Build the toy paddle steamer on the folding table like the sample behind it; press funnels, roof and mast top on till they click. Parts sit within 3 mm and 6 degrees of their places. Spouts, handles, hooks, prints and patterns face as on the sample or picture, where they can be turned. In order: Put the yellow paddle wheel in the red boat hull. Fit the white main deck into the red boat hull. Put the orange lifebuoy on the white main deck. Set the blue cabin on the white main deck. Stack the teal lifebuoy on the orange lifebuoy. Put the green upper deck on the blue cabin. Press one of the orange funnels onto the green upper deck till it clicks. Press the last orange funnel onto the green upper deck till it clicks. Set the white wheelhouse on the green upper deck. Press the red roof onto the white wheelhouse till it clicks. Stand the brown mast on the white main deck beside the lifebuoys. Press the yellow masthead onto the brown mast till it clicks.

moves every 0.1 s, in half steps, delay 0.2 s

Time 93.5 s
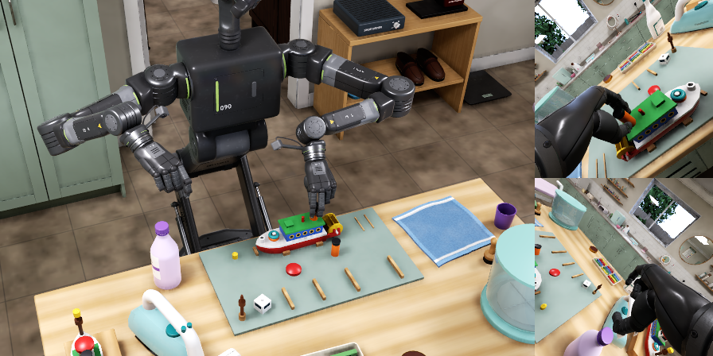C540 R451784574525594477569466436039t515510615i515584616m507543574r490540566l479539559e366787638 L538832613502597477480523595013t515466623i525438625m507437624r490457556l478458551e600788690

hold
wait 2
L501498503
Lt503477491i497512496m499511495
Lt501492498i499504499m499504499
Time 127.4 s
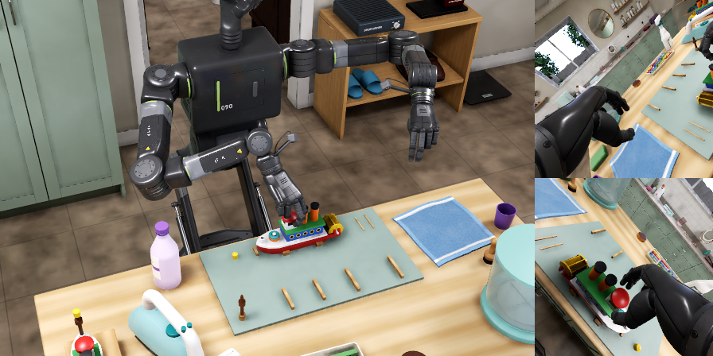C540 R520828605501600501565500424054t515512624i524581625m506581625r490540566l478540559e428804614 L605798634497594466508534594034t515478625i524429625m506428625r490459566l478461560e611779748

R462478427495526497500t500505500i500498500m500499500
R455494413493530496500t501516498i499494499m500494499r500500498l500500498e471490497
R453504404493534496500t500501500i500496500m500497500r499500500l500500501
R453510401492534497500t500502500i500496500l500500501
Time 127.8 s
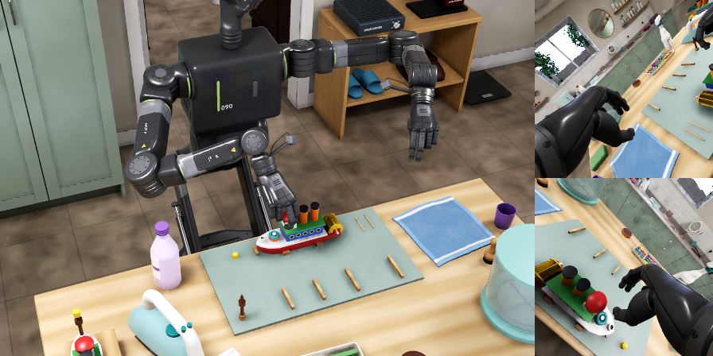C540 R515823593503600498554497416040t515520624i524575625m506576625r490540566l479539559e425801613 L605798634497594466508534594034t515478625i524429625m506428625r490459566l478461560e611779748

R453510404492534497500t500496501i501501501m500500501r500500501l500500501
R451510403492534497500t501512498i500496499m500496499r500500499l500500499
R451508403491534499500t500500501i500499500m500499500r501500500l501500500
R453510404491534499500t500506499i499495499m500496499r500500499l500500499
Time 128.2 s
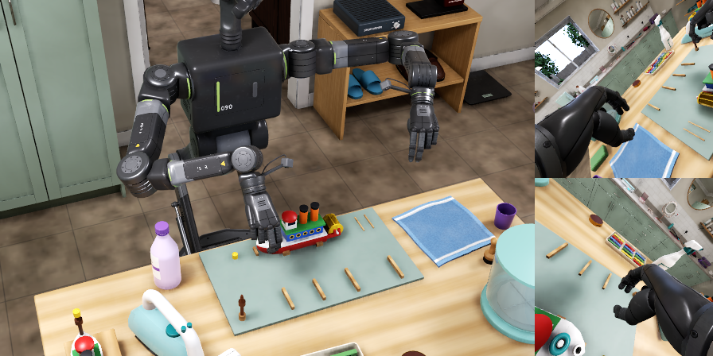C540 R505825573504600492532492406033t515524624i524571626m506572625r490540566l479539560e420801613 L605798634497594466508534594034t515478625i524429625m506428625r490459566l478461560e611780748

R455510405491534499500t499494501i500501501m500500501r500500501l500500501e509492497
R456510406491534499500e517490497
R460508416493530500500e521490497
R466508432493524500500i500501500
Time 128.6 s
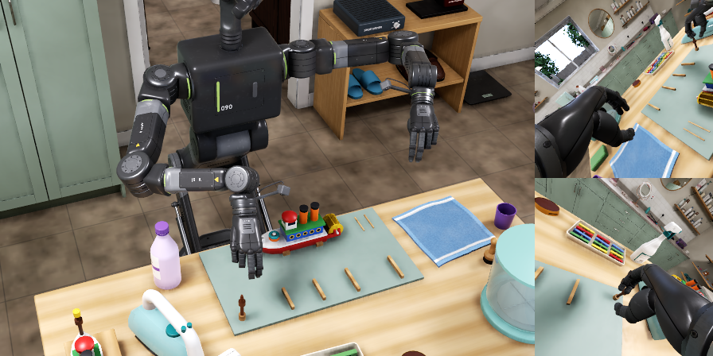C540 R496827552502599486508486401026t515527624i523568625m506569625r490540566l478539559e420801613 L605798634497594466508534594034t515478625i524429625m506428625r490459566l478461560e611780748

R478504457494516501500
R489502481
R495498497
hold
